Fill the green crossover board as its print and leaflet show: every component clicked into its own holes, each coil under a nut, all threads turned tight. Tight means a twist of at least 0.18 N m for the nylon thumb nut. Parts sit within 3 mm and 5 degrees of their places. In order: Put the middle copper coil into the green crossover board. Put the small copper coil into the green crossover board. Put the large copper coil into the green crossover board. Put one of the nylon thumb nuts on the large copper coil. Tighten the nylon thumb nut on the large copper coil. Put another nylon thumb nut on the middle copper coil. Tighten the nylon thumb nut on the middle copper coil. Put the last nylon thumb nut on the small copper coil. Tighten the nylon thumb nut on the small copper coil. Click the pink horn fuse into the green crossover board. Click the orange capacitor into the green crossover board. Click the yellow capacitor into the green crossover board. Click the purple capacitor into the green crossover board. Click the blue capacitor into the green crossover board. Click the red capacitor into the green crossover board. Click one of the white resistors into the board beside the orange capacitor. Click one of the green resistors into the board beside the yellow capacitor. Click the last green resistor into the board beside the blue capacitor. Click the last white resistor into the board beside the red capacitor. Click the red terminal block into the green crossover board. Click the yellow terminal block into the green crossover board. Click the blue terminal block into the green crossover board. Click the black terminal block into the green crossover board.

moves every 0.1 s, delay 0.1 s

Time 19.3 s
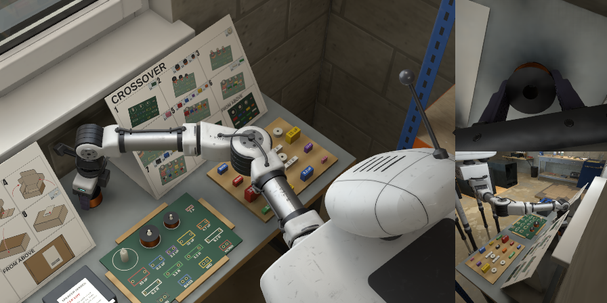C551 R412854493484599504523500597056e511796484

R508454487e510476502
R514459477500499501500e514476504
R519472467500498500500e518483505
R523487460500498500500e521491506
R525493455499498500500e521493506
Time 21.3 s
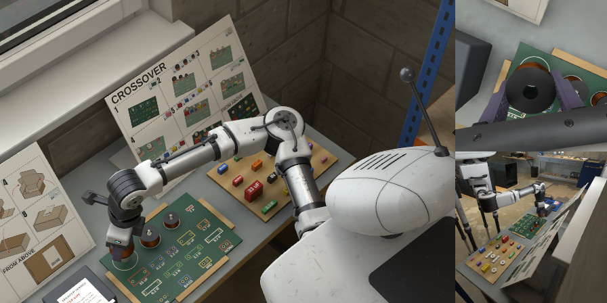C551 R438840449483599502516500599056e527785489

R501512502
R500514501e499504500
R500517500e499504500
R501518500
R501517500
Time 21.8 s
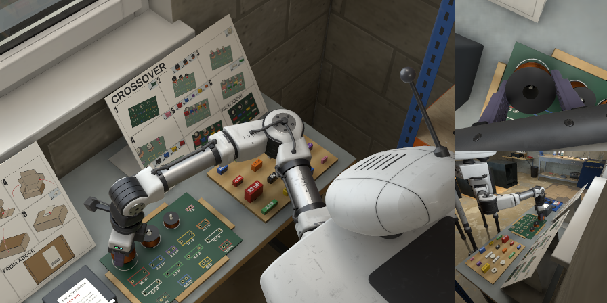C551 R438848449483599503516500599056e527788489

R501515500
R500508500
hold
hold
R500500500500500500511
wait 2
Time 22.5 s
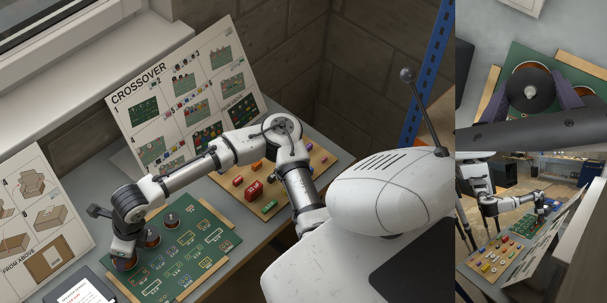C551 R438853449483599502516500599056e527791490

hold
hold
hold
R500494500
R500482500
R502468502e502482498
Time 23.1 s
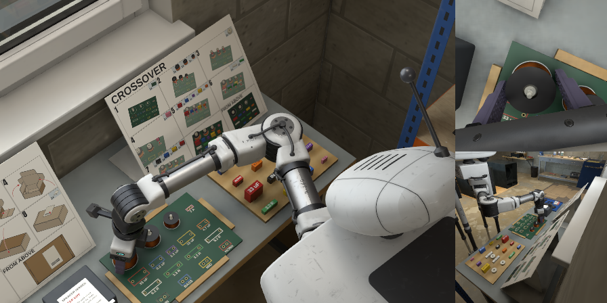C551 R438852449483599502516500599067e527791490

R504458504e505478498
R510461510500500499500e513481500
R517475518e521489502
R526489527500500498468e532498505
R534497535500499498500e540502505
